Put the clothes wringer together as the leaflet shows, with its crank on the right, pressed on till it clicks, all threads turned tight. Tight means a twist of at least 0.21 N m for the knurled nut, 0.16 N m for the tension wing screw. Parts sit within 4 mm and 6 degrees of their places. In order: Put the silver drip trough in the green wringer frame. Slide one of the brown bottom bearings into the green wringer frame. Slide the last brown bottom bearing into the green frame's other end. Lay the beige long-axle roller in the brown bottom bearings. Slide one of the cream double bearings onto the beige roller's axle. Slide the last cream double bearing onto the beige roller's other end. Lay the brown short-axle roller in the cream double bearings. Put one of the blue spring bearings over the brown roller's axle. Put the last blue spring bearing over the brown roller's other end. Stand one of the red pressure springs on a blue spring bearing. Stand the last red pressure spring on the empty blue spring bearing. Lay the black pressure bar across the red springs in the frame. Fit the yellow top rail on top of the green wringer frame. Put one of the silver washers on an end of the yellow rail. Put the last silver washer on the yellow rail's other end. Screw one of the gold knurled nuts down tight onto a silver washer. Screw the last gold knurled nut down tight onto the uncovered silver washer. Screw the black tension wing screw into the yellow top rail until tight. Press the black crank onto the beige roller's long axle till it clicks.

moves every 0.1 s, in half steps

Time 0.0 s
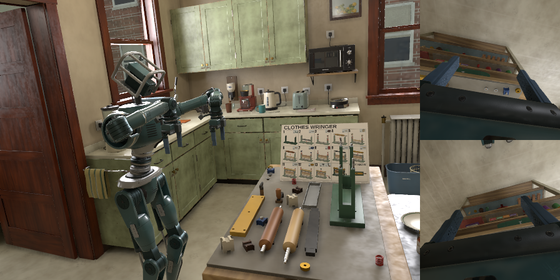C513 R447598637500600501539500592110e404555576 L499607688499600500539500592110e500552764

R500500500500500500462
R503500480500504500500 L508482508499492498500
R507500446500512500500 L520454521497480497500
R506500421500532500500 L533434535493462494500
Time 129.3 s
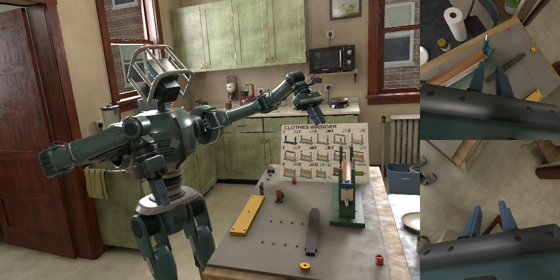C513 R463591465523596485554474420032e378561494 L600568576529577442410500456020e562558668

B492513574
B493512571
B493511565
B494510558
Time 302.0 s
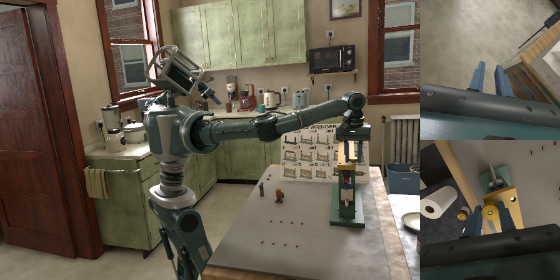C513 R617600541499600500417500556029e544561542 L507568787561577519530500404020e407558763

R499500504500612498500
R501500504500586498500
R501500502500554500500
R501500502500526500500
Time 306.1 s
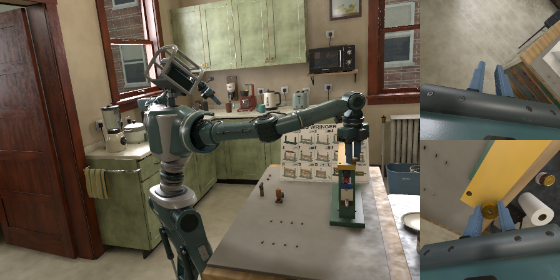C513 R618600542499600500593501537028e544562542 L507568787561577519530500405020e406558763

R500500500498618500492
R500500500500618500500
R498500500500618500500
R498500500500618500500
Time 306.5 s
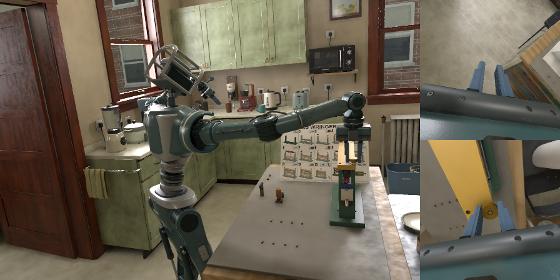C513 R618600542499600500592500461028e544561542 L507568787561577519530500405020e406558763

R498500500500618500500
R498500501500618500504
R498500501500618500500
R498500501500618500500
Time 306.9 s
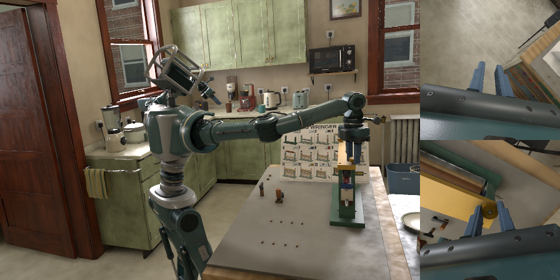C513 R618600542499600500517500401027e544562542 L508568787561577519530500405020e406558763

R498500501500618500500e497494497
R498500501500618500500
R498500501500618500500
R498500501500618500500
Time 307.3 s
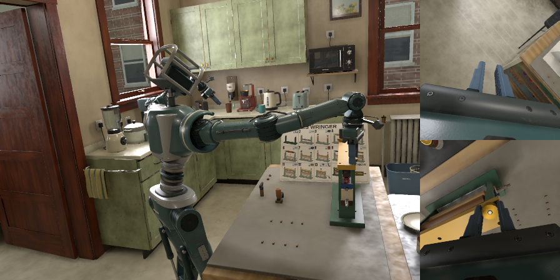C513 R618600541500600500434500425027e544561542 L507568787561577519530500405020e406558763

R498500501500618500500
R498500501500618500500
R500500502500618500500
R500500502500618500500
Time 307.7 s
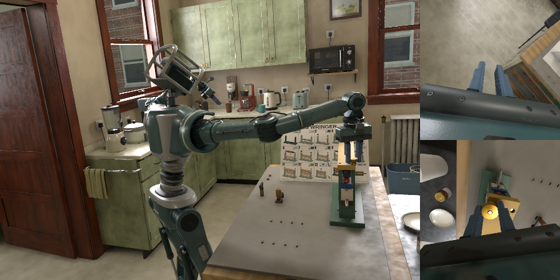C513 R618601541500600500400500493027e544562542 L507568787561577519530500405020e406558763

R500500502500618500500
R500500502500618500500
R500500502500612500500e498494500
R500500502500586500500
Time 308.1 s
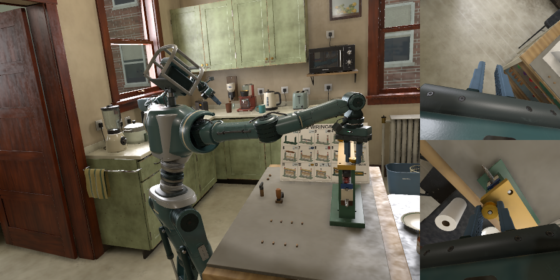C513 R618601541499600500439500579027e544561542 L507568787561577519530500405020e406558763

R500500502500554500500
R500500502500526500500
hold
hold
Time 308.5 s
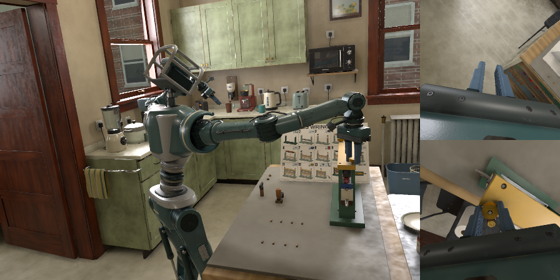C513 R618601541500600500461500592027e544561542 L507568787561577519530500404020e406558763

R500500502500450500511
R500500502500400500500
R500500500498382500500
R500502500500382500500
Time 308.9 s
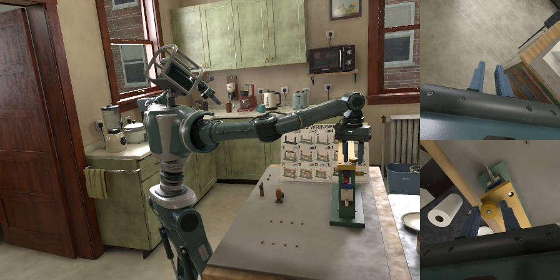C513 R618601542500600499416500555038e544562542 L507568787561577519530500405020e406558763

R500500500500382500500
R500500500500382500500
R500500500500382500500
R500500498500382500500
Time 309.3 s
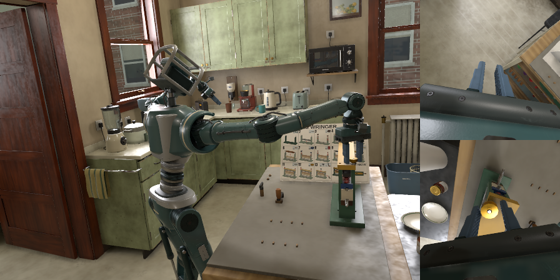C513 R617601542500600500405500469038e544562542 L507568787561577519530500405020e406558763

R500500498500384500500e498492500
R500500500500382500500
R500500502500382500500
R500500500498382500500
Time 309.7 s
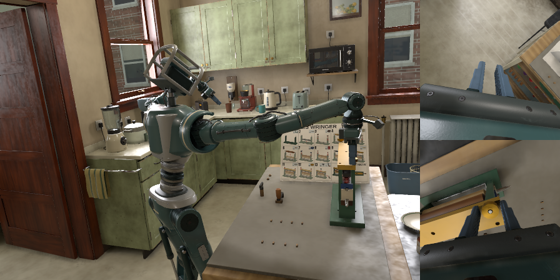C513 R617601542500600500464500407038e544561542 L507568787561577519530500405020e406558763

R500500498500382500500
R500500500500382500500
R500500502500382500500
R500500500500382500500
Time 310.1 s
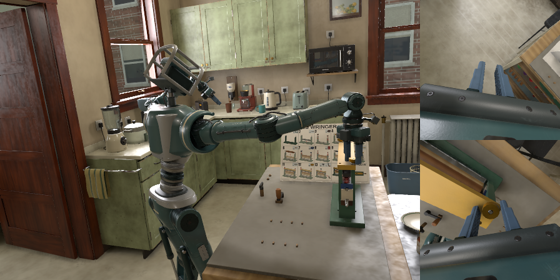C513 R617601542500600500550500413038e544562542 L507568787561577519530500405020e406558763

R500500500500382500500
R500500500500382500500
R500500500500382500500e500494500
R500500500500382500500
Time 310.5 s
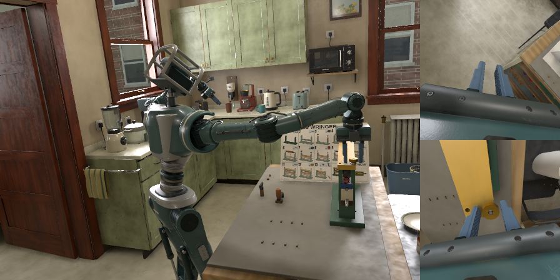C513 R617601542500600500596500473038e544561542 L507568787561577519530500405020e406558763

R500500500500382500500
R500500500498384501500
R500500500498384501500
R500500500500386500500
